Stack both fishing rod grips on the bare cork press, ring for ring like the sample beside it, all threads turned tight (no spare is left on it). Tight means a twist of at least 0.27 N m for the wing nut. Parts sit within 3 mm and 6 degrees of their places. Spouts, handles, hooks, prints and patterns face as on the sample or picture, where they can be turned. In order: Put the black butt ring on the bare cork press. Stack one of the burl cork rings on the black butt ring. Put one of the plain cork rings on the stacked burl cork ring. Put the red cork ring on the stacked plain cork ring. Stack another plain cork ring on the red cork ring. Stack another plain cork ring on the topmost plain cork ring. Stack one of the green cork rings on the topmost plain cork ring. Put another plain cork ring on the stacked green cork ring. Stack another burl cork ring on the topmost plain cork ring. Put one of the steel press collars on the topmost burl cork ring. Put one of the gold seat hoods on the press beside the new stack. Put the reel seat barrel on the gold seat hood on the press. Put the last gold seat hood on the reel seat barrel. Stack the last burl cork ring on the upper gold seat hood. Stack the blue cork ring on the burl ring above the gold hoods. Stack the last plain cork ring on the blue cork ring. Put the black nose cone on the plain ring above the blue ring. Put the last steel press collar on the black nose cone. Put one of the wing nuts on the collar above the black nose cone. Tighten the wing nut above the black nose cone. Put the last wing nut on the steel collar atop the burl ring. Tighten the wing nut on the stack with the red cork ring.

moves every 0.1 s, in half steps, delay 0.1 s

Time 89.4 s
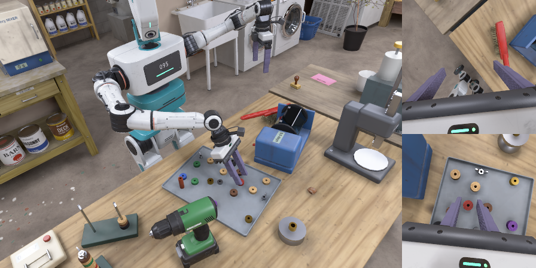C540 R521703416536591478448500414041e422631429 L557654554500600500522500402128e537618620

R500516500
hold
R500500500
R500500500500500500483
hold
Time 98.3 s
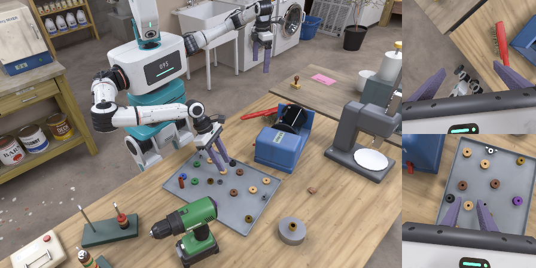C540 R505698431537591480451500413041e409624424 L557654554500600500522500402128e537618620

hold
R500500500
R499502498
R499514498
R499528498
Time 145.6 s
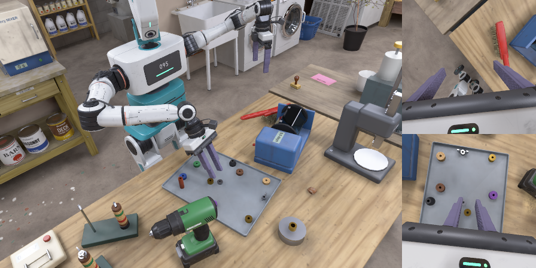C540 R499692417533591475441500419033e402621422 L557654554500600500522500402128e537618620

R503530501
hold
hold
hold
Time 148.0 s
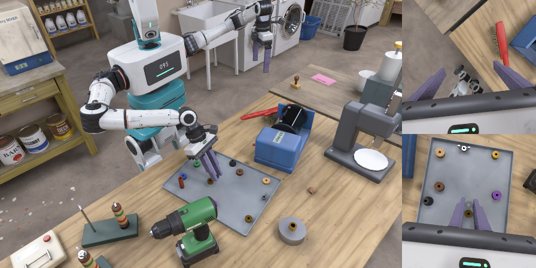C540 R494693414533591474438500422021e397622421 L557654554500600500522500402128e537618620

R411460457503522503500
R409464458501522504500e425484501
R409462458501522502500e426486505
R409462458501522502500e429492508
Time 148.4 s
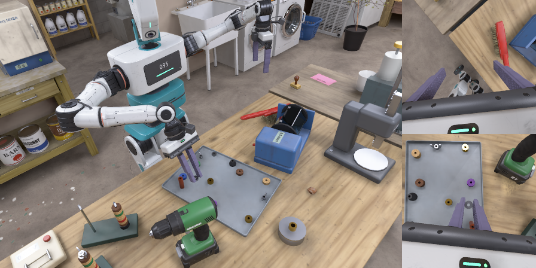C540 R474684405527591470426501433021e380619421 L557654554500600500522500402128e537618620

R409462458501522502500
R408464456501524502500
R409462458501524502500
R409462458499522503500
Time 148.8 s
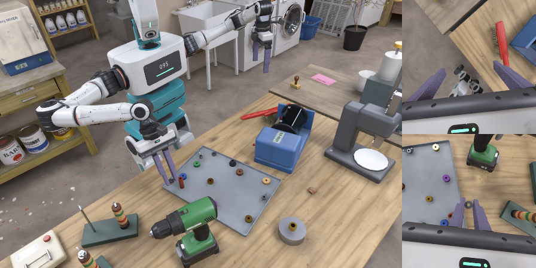C540 R453676395521592467415501447021e364619424 L557654554500600500522500402128e537618620

R409462458498522501500
R409464458498522501500
R406464457498524501500
R406472457498524501500
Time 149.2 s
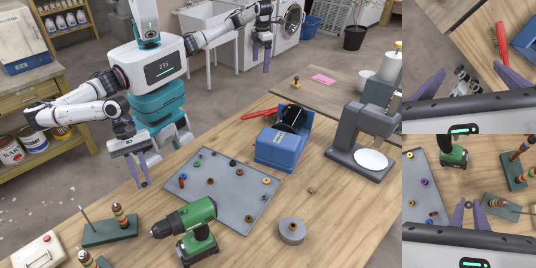C540 R433667385516591462407500462021e351622428 L557654554500600500522500402128e537618620

R409482458498522501500
R421494465498520501500
R441504473498514501500
R470506485498508501500
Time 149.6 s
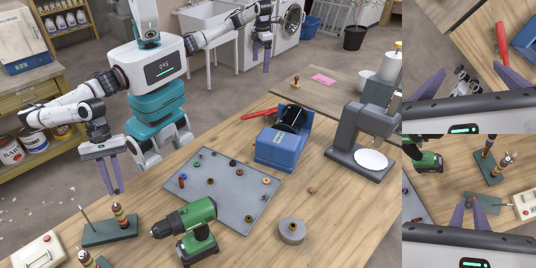C540 R416666377510591460403500476021e343627433 L557654554500600500522500402128e537618620

hold
R500500500
hold
R502500499
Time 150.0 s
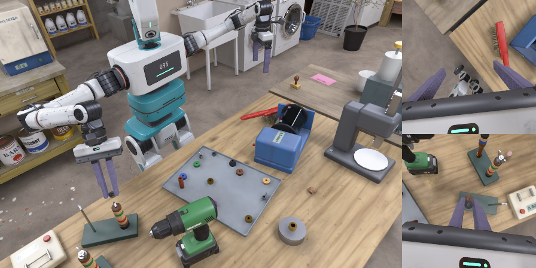C540 R415666376509591459403500477021e342627433 L557654554500600500522500402128e537618620

R503504491
R505506482
R506506479
R506506481
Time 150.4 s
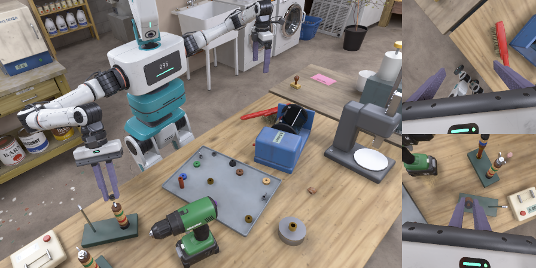C540 R416667373510591459403500477021e344626432 L557654554500600500522500402128e537618620

R503508489
R501508496
R500510500
R500512500
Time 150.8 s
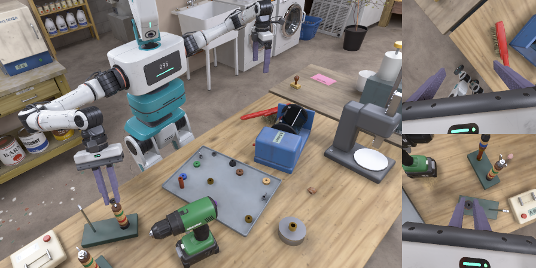C540 R416669372510591459403500477021e344627432 L557654554500600500522500402128e537618620

R500508500
hold
hold
R500514500
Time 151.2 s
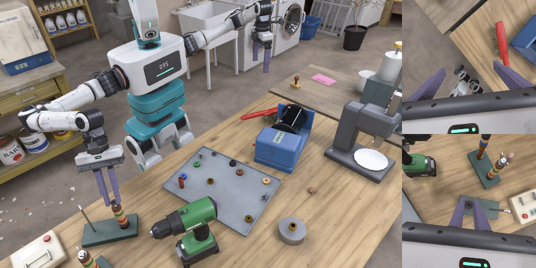C540 R416670372510591459403500477021e344627432 L557654554500600500522500402128e537618620

R500528500500500500512
R500522500
hold
R501500502 L500500500
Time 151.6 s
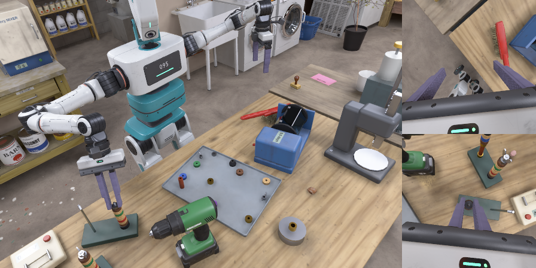C540 R416674372510591459403500477029e344628432 L557654554500600500522500402128e537618620

hold
hold
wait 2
R498474507500500500503e499490503
R502450518500498500500e501482502
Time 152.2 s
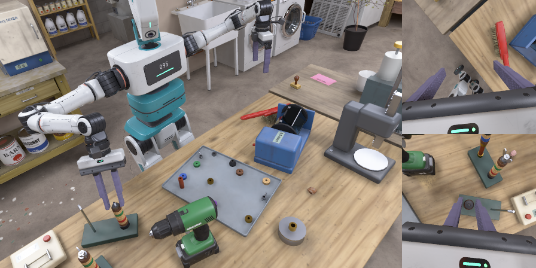C540 R416674372509591459403500477033e343627432 L557654554500600500522500402128e537618620

R528446533500492500500e515478493
R557460545503484501500
R579488548503480501500
R587514549503478501500
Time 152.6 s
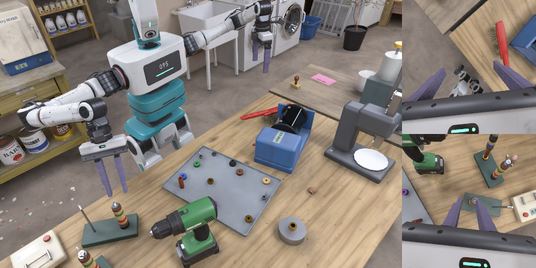C540 R424663380513591460405500469036e349622430 L557654554500600500522500402128e537618620

R590530551503476501500
R589538549502476499500
R589540549502476499500
R587538549502476499500
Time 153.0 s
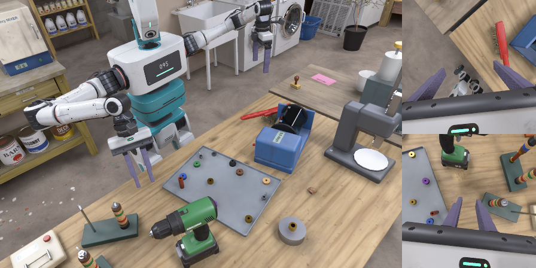C540 R444670391518592464412499453036e359620425 L557654554500600500522500402128e537618620

R587538549502476499500e558488483
R589538549499476498500e558490485
R589536549499476498500e563496486
R587538549499476498500e568500489
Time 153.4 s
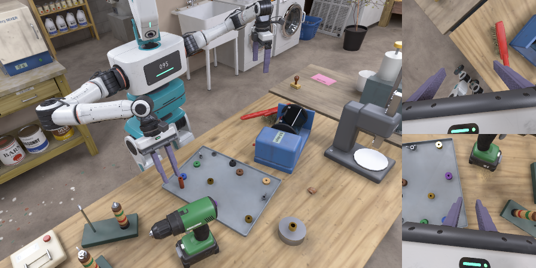C540 R461678401524592468420500439036e370618423 L557654554500600500522500402128e537618620

R587538549499478498500e571500492
R586540550499478498500
R585542548499478496500
R577546544499478496500
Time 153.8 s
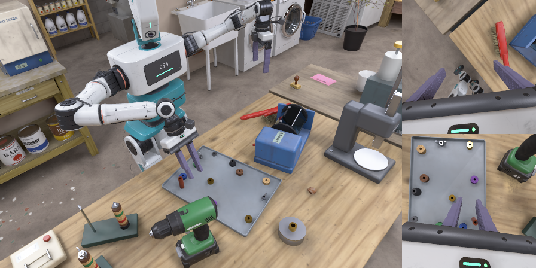C540 R480686413529591472432500427036e386618421 L557654554500600500522500402128e537618619

R548550526499486496500
R520550510499494498500
R503532501
hold
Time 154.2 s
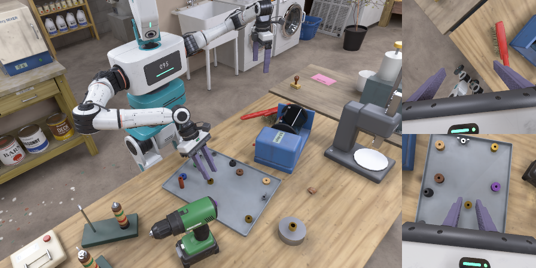C540 R492698419534591475441500420036e397624421 L557654554500600500521500402128e537618619

R500500500
hold
R500502500
R498514501
R497526499
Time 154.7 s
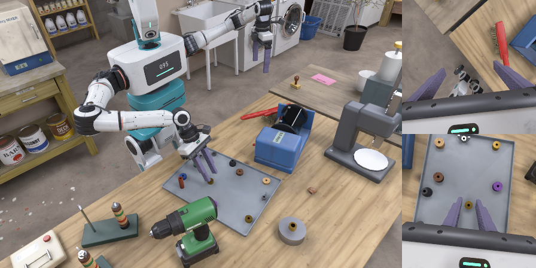C540 R492699419534591475441500420036e396624421 L557654554500600500522500402128e537618619

R499532498
R499530498e506508500
R500518500
hold
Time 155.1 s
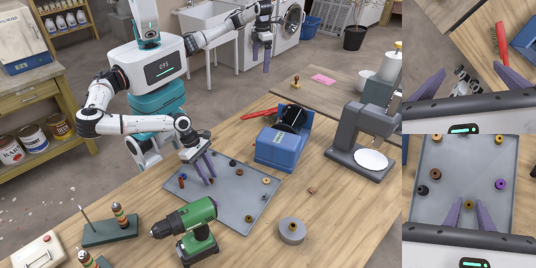C540 R491705419534591475441500420036e397626421 L557654554500600500522500402128e537618620

hold
R500500500500500500483
hold
hold
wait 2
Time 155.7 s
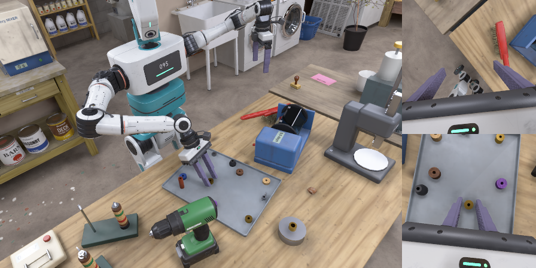C540 R491706419534591475441500420024e397626421 L557654554500600500522500402128e537618620

hold
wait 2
R497472499
R491444497500504500500
R463434483501510502500
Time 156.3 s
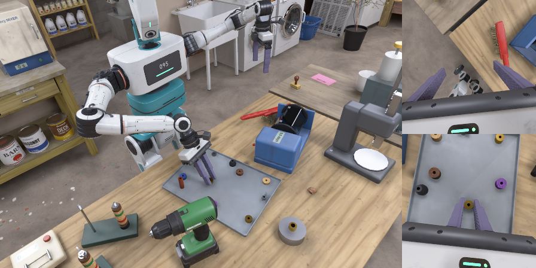C540 R491702419534591475440500420024e395624421 L557654554500600500522500402128e537618620

R433440469503516503500
R414450461503522503500
R406458457503524501500e420484507
R404462457503524501500
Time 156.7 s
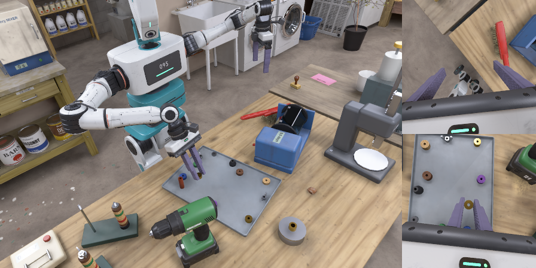C540 R476689412529591472430501429024e379620421 L557654554500600500522500402128e537618620

R402462458503526503500
R404462456501526504500
R404462456501524504500
R404462457501524502500
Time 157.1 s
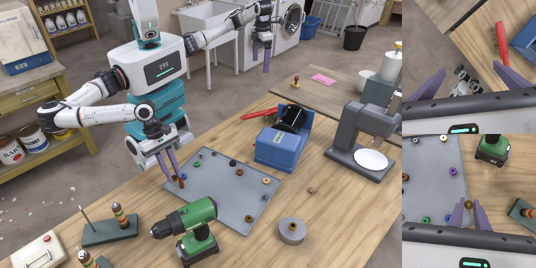C540 R455681402523592469418501443024e362621424 L557654554500600500522500402128e537618619

R404462457499526503500
R404460457499526503500
R404462457499524503500
R404462457499524503500
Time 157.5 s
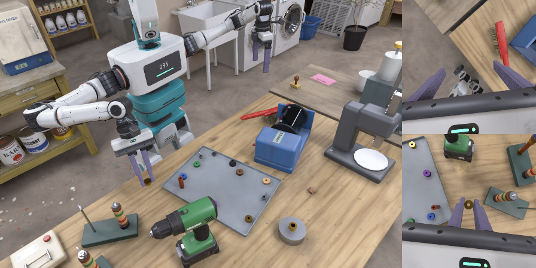C540 R434672392516592465409500460024e349624430 L557654554500600500522500402128e537618619

R404462456498526501500
R404460456498526501500
R402462458498524501500
R402470458496524501500
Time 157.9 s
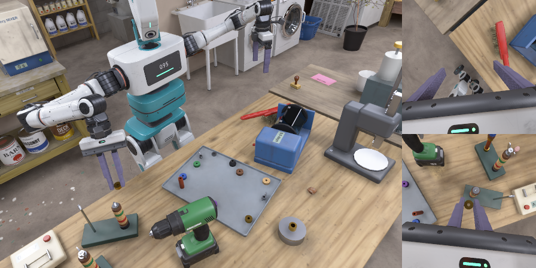C540 R412663382509592462403500477024e340628435 L557654554500600500522500402128e537618619

R404480457496526501500
R419494463496522499500
R439504474496516499500
R466506486
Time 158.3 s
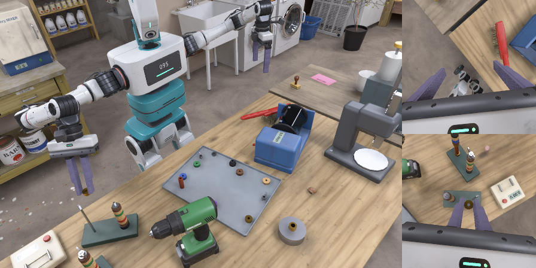C540 R393660374503591458400501494024e334632439 L557654554500600500522500402128e537618619

hold
hold
hold
R501504489
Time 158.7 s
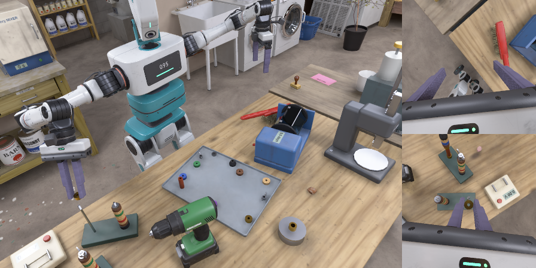C540 R390661372502591458400500496024e333632440 L557654554500600500522500402128e537618619

R501506477
R504506473
R503506476
R502506487
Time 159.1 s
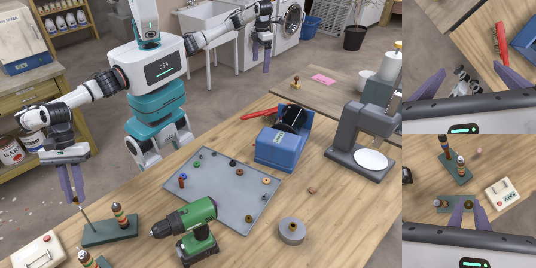C540 R391662368502591458400500496024e335631438 L557654554500600500522500402128e537618619

R501508496
R500512500
R500512500
R500508500
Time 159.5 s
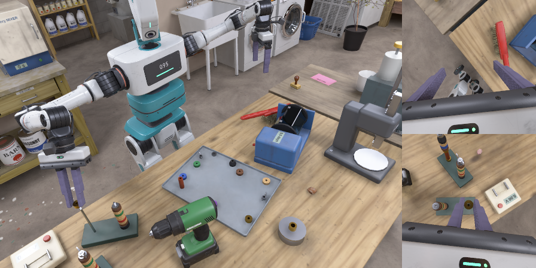C540 R391664367502591458400500496024e335631438 L557654554500600500522500402128e537618619

hold
hold
hold
R500520500
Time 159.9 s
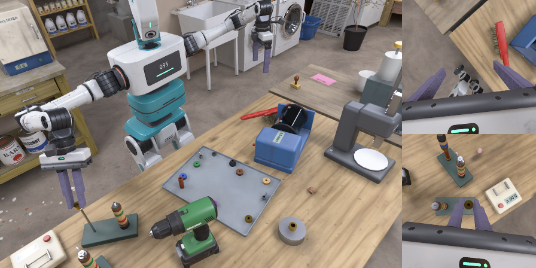C540 R391665367502591458400500496024e335632439 L557654554500600500522500402128e537618619

R500542500
R500562500
R500574500
R500578500
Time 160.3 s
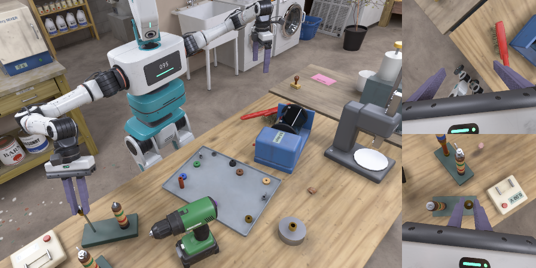C540 R391677367502591458400500496024e332633441 L557654554500600500522500402128e537618619

R500578500
R500578500500500500500
R500576500
R500562500
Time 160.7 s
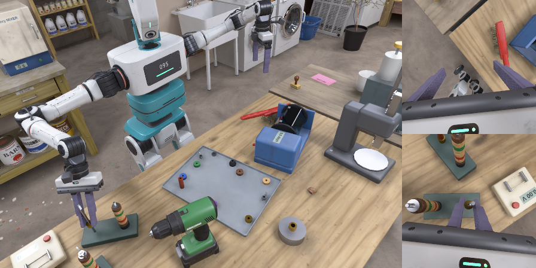C540 R391693367501591458400500496024e331634442 L557654554500600500522500402128e537618619

R500546500500500500512
R501524502
hold
R498500501
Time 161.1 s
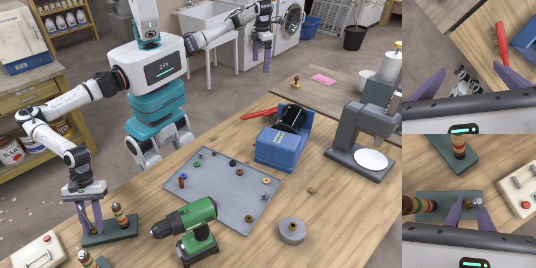C540 R391701367501591458400500496036e331634442 L557654554500600500522500402128e537618619

hold
hold
hold
R501472502
R502442506
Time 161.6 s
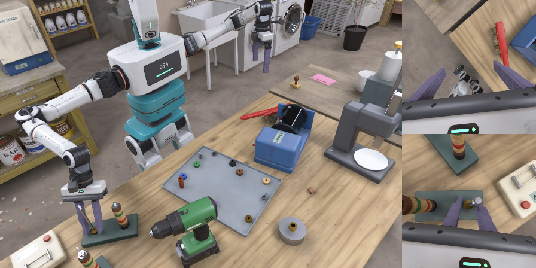C540 R391701367501591458400500496036e331634442 L557654554500600500522500402128e537618619

R501416508
R501402510
R501396510
R504396511
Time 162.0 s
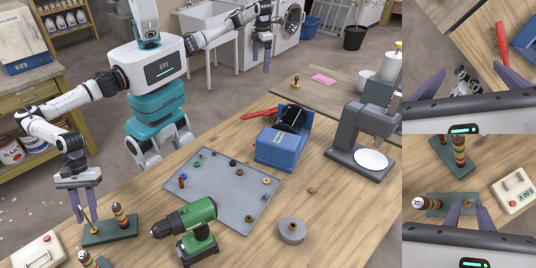C540 R391684368502591458400500496036e331634442 L557654554500600500522500402128e537618619

R514400517
R529410524500498500500
R555448535500496500500
R580490546501494502500
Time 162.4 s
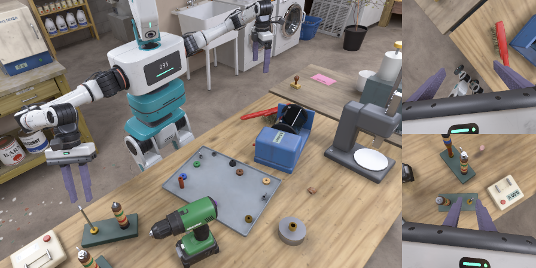C540 R396660373503590457400501495036e337630437 L557654554500600500522500402128e537618619

R590518551501494502500e534482476
R591528553500494500494e531480479
R588530551502494499500
R588532551502492499500
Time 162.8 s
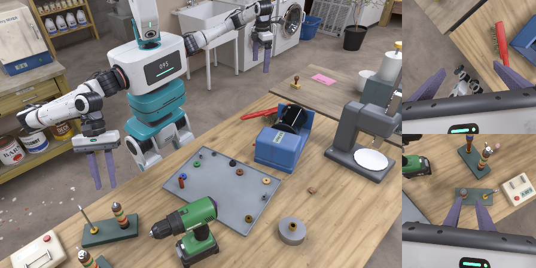C540 R415664385503590457400499491036e345626431 L557654554500600500522500402128e537618619

R591534553502492499500
R588534551499492498500
R588532551499492498500
R588532551502494499500e574482474
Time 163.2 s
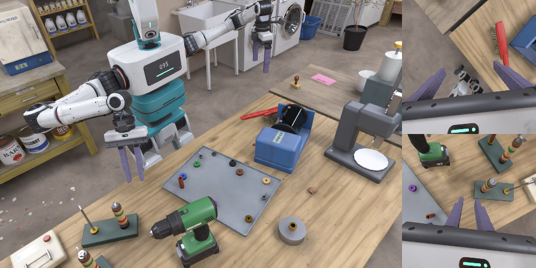C540 R432670395506590458401499486030e354624427 L557654554500600500522500402128e537618619

R590532551502494499500e579482477
R587532549500492500500e580488480
R586536550500492500500
R578542546499494498500
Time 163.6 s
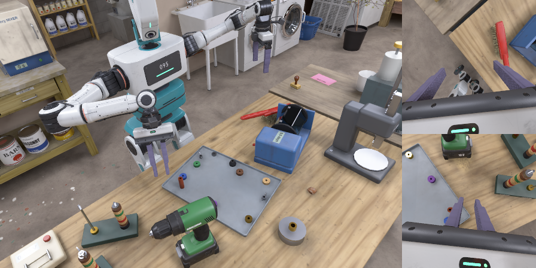C540 R454679408508591458402499480030e378620421 L557654554500600500522500402128e537618619

R550550530501496497500
R520550510
R503532501
hold
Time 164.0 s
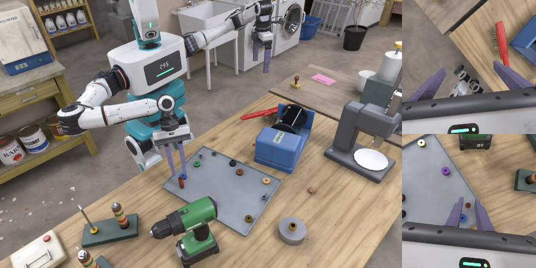C540 R463688414509591459402500478030e385623420 L557654554500600500522500402128e537618619

hold
hold
R500516500
R500532500
